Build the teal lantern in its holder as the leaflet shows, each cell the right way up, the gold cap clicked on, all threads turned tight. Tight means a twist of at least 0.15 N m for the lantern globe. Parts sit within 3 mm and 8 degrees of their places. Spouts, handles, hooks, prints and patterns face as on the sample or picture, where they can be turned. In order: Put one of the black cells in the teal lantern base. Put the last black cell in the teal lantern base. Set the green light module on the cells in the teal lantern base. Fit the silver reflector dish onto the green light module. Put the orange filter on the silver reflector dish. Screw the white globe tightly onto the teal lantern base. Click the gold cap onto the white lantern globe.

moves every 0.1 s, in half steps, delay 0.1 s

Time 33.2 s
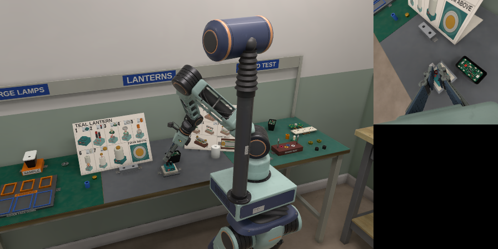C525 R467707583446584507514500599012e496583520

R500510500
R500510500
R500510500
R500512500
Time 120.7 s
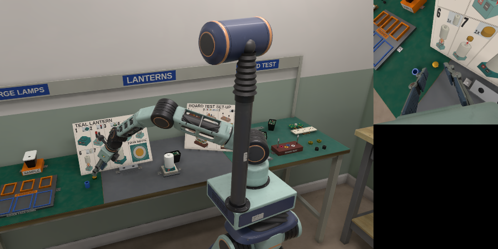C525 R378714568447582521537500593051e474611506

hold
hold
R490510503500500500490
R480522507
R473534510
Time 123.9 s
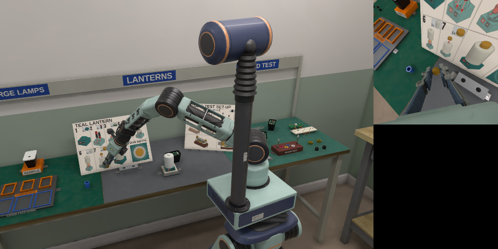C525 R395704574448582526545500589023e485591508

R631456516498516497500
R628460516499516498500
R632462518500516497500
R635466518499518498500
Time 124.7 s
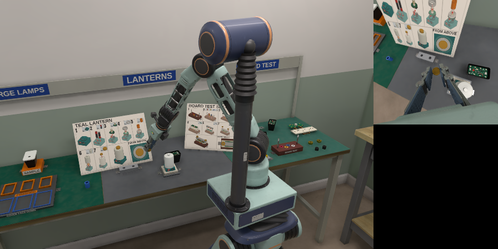C525 R451686581457582537565500576023e522562513

R593512512500512500500
R568522508500510500500
R534530505
R515532504
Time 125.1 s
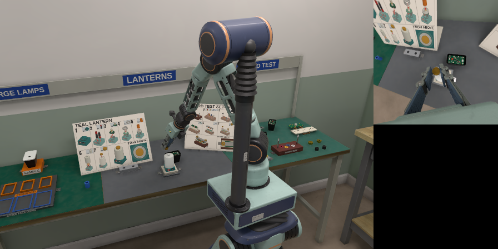C525 R469689583459582540571501570023e521562509

R504522502
R501506502502502499500
R500500500
hold
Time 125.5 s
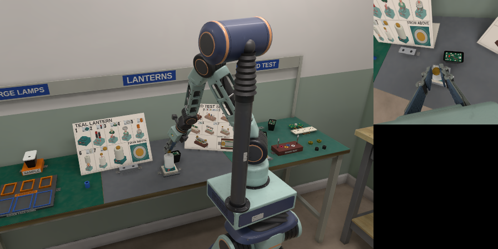C525 R470693583461582541572500570023e517563508

hold
hold
R500502500
R497506500
R497510500
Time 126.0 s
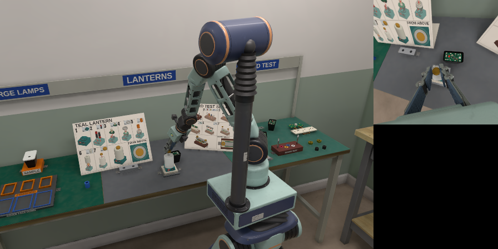C525 R470693583461582541572500570023e516564508

R499510498
R499510498
R499510498
R500510500
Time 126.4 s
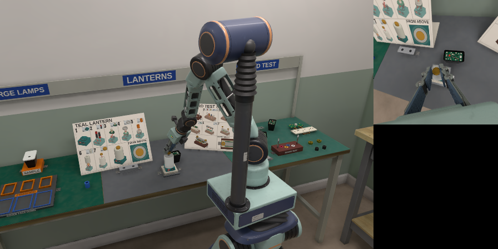C525 R470695583461582541572500570023e513565508

R500510500
R500510500
R500510500
R500510500
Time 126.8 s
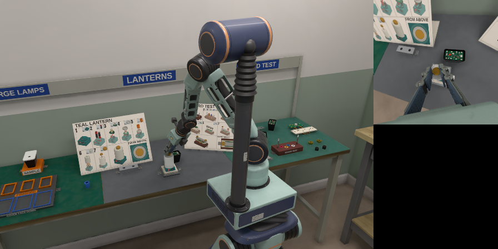C525 R470697583461582541572500570023e510567508

R500512500
R500500500
hold
hold
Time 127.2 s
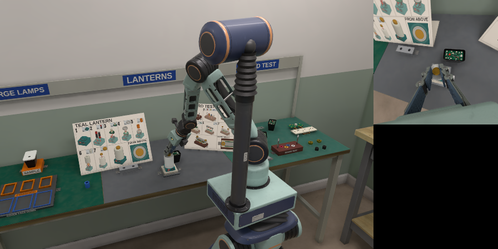C525 R470698583461582541572500570023e510567508

hold
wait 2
R500496500
R500494500
R500494500
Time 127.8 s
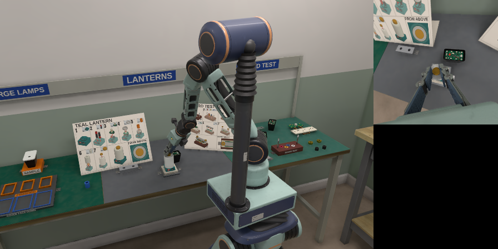C525 R470697583461583541572500570023e511567508

R500496500
hold
hold
R500498500
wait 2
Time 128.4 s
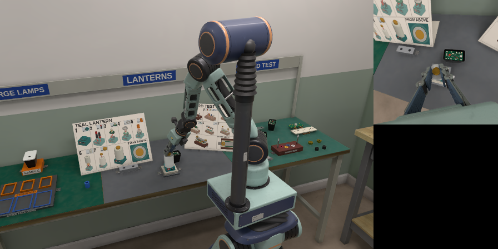C525 R470697583461583541572500570023e512566508

hold
R500504500
R500508500
hold
hold
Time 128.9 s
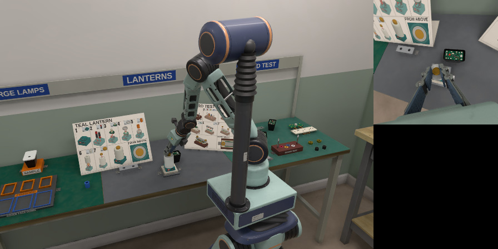C525 R470698583461583541572500570023e510567508

R500500500500498500510
hold
hold
hold
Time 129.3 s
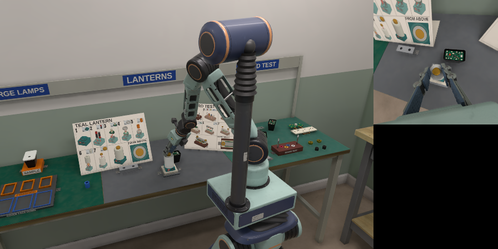C525 R470698583460583540571500570033e511567508

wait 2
R500486500
R500470497500500500527
R507452492
R511444487497500500500
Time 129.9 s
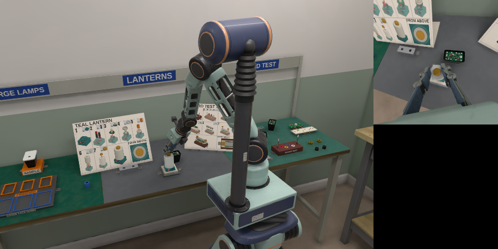C525 R470693583461583540571500570039e518562508

R513454488
R513470488
R513480483499500498500
R514480485
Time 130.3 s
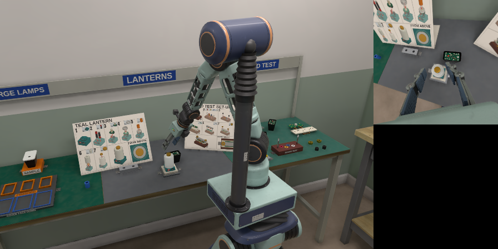C525 R473684580461583540571500570060e533557508

R513478488
R511480487e521490477
R510484490498500497500e507494475
hold
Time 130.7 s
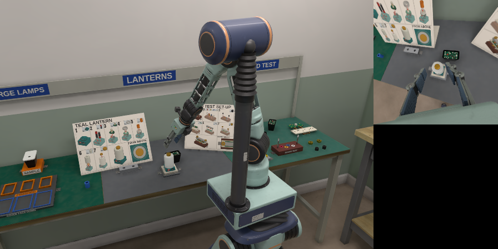C525 R475680577461583540571500570060e538555504

hold
R501502502
hold
hold
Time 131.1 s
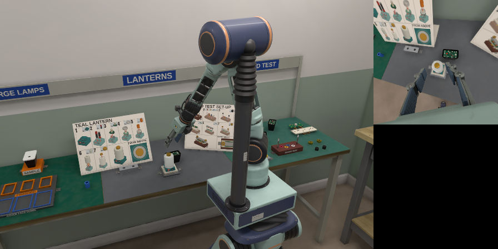C525 R476679577462584539571500570060e538555504

hold
hold
hold
hold
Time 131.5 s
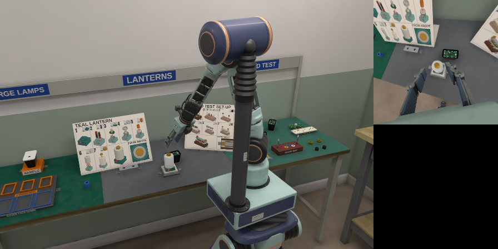C525 R476679577462584539571500570060e538555504

hold
hold
hold
hold
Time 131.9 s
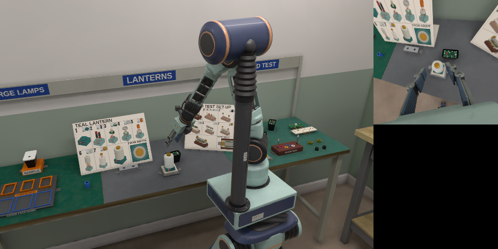C525 R476679577462584539571500570060e538555504

done
